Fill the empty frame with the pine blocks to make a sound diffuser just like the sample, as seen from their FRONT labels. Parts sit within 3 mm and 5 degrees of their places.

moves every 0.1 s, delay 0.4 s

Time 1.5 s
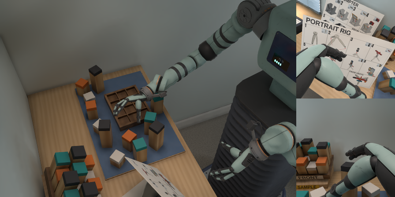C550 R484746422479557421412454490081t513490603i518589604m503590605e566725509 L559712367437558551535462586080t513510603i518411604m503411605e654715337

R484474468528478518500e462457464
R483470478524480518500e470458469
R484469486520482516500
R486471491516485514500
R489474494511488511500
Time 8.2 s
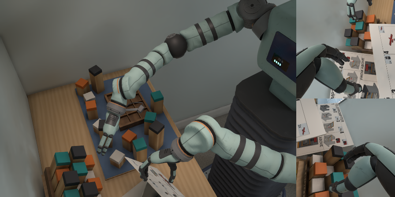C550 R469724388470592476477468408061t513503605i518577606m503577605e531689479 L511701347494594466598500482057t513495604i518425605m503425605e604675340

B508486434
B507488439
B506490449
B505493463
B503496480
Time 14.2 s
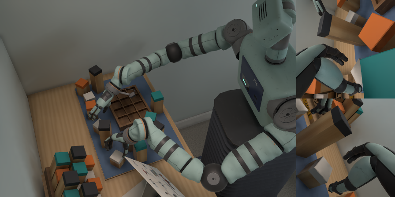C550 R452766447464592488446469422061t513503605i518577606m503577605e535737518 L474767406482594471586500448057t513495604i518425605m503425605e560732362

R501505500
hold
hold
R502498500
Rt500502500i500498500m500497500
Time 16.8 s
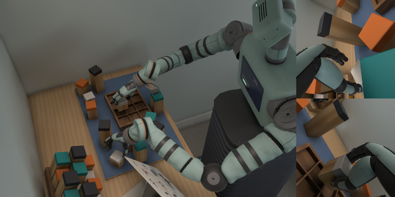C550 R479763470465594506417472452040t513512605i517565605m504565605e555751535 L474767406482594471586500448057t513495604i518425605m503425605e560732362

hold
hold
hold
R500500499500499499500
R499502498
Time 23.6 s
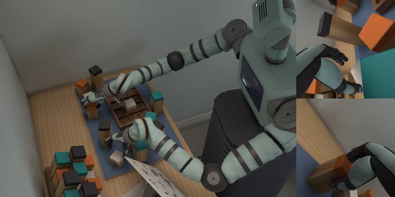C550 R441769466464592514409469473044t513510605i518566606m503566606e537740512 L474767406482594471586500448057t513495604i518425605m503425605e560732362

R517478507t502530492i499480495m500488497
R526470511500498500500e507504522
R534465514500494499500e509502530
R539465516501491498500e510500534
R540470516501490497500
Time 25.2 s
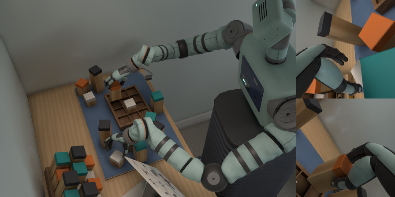C550 R468747478466594508414473456040t513512605i517565605m503565605e546742536 L474767406482594471586500448057t513495604i518425605m503425605e560732362

R502522500 L501514500
R502514500 L501509500
R501506500
L502500500
hold
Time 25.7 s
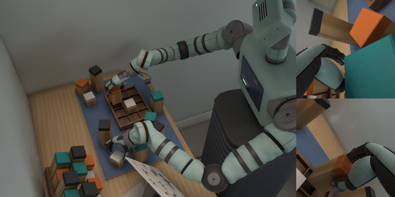C550 R468757477469595509414476454040t513512604i517565605m503565605e549745536 L475773406482594471585500448057t513495604i518425605m503425605e561735363

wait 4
R501497499
hold
hold
R501498500t500530492m501489497
hold
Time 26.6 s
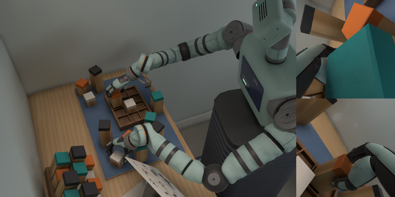C550 R468760477469595509414476454040t513512604i517565605m503565605e550746536 L475775406482594471585500448057t513495604i518425605m503425605e562736363

R501499500 Lt500494500i500505500m500506500
R502501500499500501500 Lt500489500i500511500m500511500
R502502500 Lt500488500i500511500m500512500
R502502500 Lt500489500i500512500m500512500
R501502500 Lt500497500i500501500m500500499
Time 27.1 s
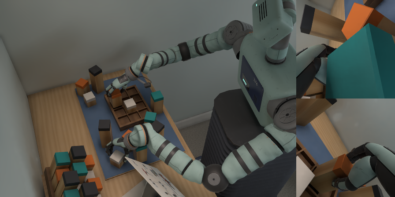C550 R468760477469595509415476454040t511512604i517564605m503565605e549746536 L475775406482594471585500448057t513495604i518425605m503425605e562736363

R501503500t503530492 Lt501485497i500507498m500502498
R501504500 Lt502474494i499513497m500505498
R501505500 Lt502472492i499516496m500508498
R500507500 Lt502472492i499520496m500512498
R500498501
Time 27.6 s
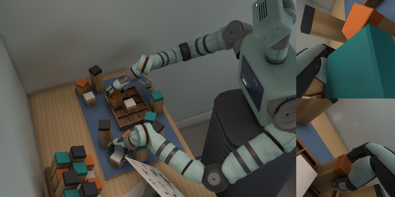C550 R468761477468594508415475454040t511512604i517564605m503566605e551747536 L475775406482594471585500448041t513489605i518435606m503435606e562735363

hold
Rt504530492 Lt501472492
hold
hold
hold
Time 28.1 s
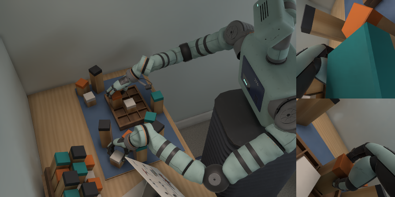C550 R468762477468594508415475454040t511512604i517564605m504565605e550747536 L475775406482594471585500448038t513486605i517435605m503434605e562736363

R501497500
R501495500
R501494500499500500500
R501495500
R501496500498501499500
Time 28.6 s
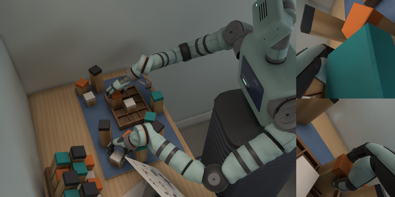C550 R468762477468595508415475454040t511512604i517564605m504565605e551747536 L475775406482594471585500448038t513486605i517435605m503435605e562736363

R501497500498501499500t504530492
R501498500498501499500
R501498501
R501497501499500499500
R501497500498500499500
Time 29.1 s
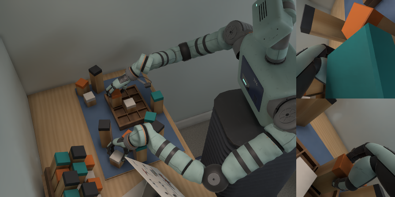C550 R468760477469595506414475456040t512512604i517564605m504565605e550746536 L475775406482594471585500448038t513486605i517435605m503435605e562736363

R501498500498501499500
R501498500498501499500
hold
R501497501499500500500
hold
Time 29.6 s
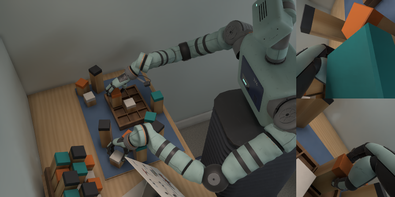C550 R468760478471596503413475457040t513512605i517564605m504565605e550746536 L475775406482594471585500448038t513486605i517435605m503435605e562736363

hold
hold
R501499499
R501501499502499499500
R501502500
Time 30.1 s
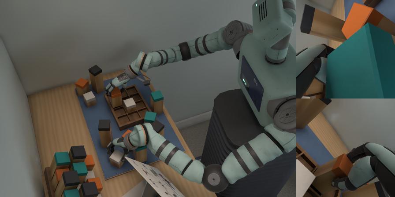C550 R467760478472596501413475458040t513512605i517564605m504565605e550746537 L475775406482594471585500448038t513486605i517435605m503435605e562736363

R501502500501499500500
R502502499
R502502499
R501502499
R501502500
R502503500
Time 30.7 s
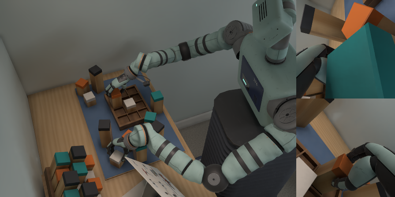C550 R467762478473596503413477456040t513512605i517564605m504565605e550746537 L475775406482594471585500448038t513486605i517435605m503435605e562736363

R502503500
R501501499 Lt500471492m501511497
hold
hold
Rt502523495i500486497m500492498 L501493500
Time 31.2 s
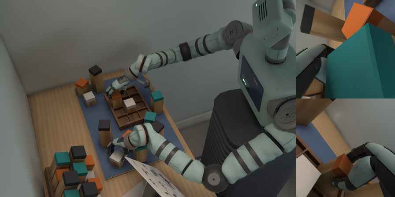C550 R468764478473596503413477456040t513512604i517564605m504565605e551747537 L475775406482594471585500448038t513486605i517435605m503435605e562736363

Rt501508499i500495499m500497499 L502486500
Rt500499500i500501500m500501500 L502475500500501500500
Rt500499500i500501500m500501500 L502465501500502500500
Rt500499500i500502500m500502500 L505457508500504500500t503471492
Rt500498500i500502500m500502500 L509454517500507500500
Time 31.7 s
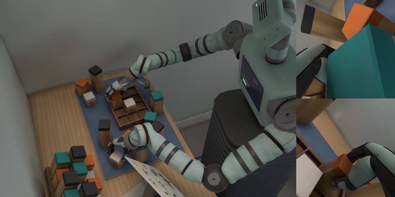C550 R467765478473596503413477456040t513512604i517565605m504565605e551747536 L475775406482594471585500448038t511486605i517435605m504434605e562735363

R501493500t500494500i500506500m500506500 L514458527500509500500
R501486500t500492500i500509500m500508500 L518465536500511500500
R501477500t500495500i500506500m500506500 L520474541500512500500
R498471501t500498500 L521480544500512500500
R488473503502500500500t500501500 L522485545500512500500t504471492
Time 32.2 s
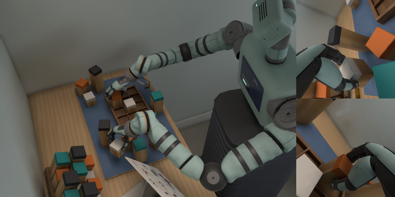C550 R468764478473596503413477456046t512509605i517567605m504568605e551747536 L477754411479594472580500441038t511486605i517435605m504434605e557727362

R476479505504500499500 L522490546500513499500
R464488507509499497500 L522496547501513499500
R455497509514499496500 L522500546501512500500
R454507509517499496500 L523505545500511500500
R457516508517498496500 L522510543500511500500
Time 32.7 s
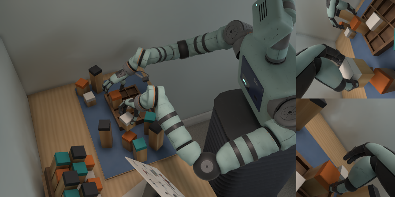C550 R463753479473596505413478456059t512503605i517574605m503574605e544740535 L488743435473594477565500424038t512486605i517435605m504435605e552723371

R467523507513499497500 L518516536501509500500
R477527505508499499500 L514519526501506500500
R489522503 L509517514500504500500
R497515501 L504512505500503500500
R501507499 L503505501
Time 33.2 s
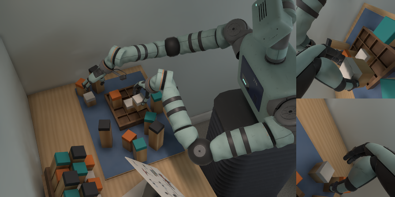C550 R440757485481594529413498450058t512504605i517574605m503574605e530726519 L498746461470594483547499412038t512486605i517435605m504435605e551726384

hold
hold
R502498500
hold
hold
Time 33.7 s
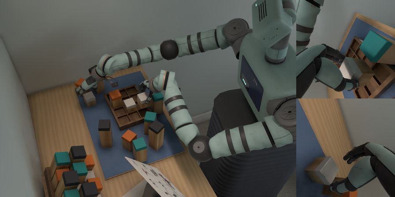C550 R435766486481592533414500450058t512504605i517574605m503574605e530726515 L501754467469594485542500409038t512486605i517435605m504435605e553729387

L501498499
L500498499
hold
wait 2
R502502499 L503504498
R502507499 L503511498
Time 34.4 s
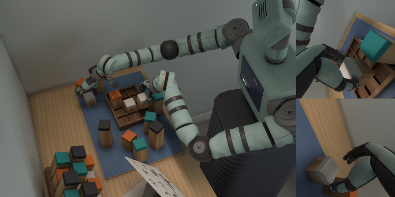C550 R435766486481592533414500450058t512504605i517574605m503574605e530726515 L501754466469594485542500409038t512486605i517435605m504435605e552729387

R502514499 L502519498
R501517499 L502523499t504471491i500519496m500511497
R501515499 L502520500
R502509499500501501500 L501513500
R503503500 L501506499
hold
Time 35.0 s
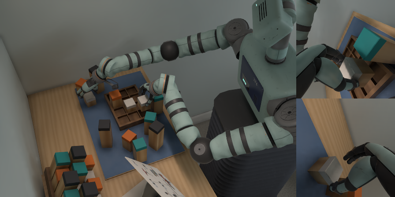C550 R435771486481592533414500450058t512504605i517574605m503574605e530728513 L501760466469594485542500409038t512486605i517435605m504435605e555733386

R502498500
hold
Rt500502500i500497500m500497500
Rt500508500i500491500m500492500 L501499499500501500500
Rt500511500i500488500m500488500 L501500499500502500500
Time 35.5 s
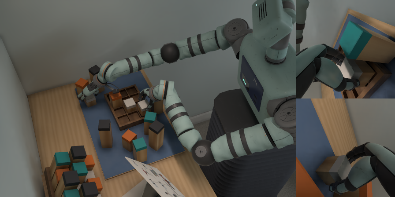C550 R435776486481592533413500450058t512504605i517574605m503574605e531729513 L501766466469594485542500409038t514486604i518435606m503435605e556735386

Rt500511500i500488500m500488500 L501502499500502500500t501472492
Rt500511500i500495500m500493500 L501502499
Rt501504500m500500499 L501502499
Rt501516497i500491498m500497498 L502503499
Rt502526493i500484496m500492497 L502503499
Rt502528492i500482495m500490497 L501503499
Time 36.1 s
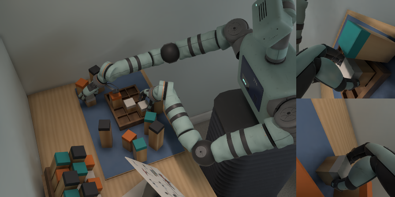C550 R435776486481592533413500450042t512511605i517565605m503565605e530729513 L501767466469594486540499408038t514486604i518435606m503435605e556735386

Rt502529492i500480495m500488497 L501503499
L502502499
hold
L501499499
hold
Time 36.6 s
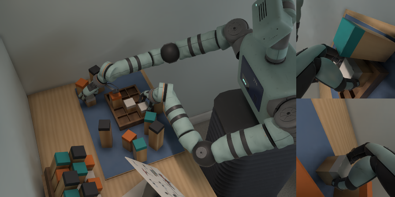C550 R435776486481592533413500450039t513513604i518564605m503565605e530729513 L501770466469594486540500408038t514486605i518435606m503435605e557736386

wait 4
R503497499
Lt500472492
hold
hold
R502491499500497500500 Lt500485497i500510498m500506498
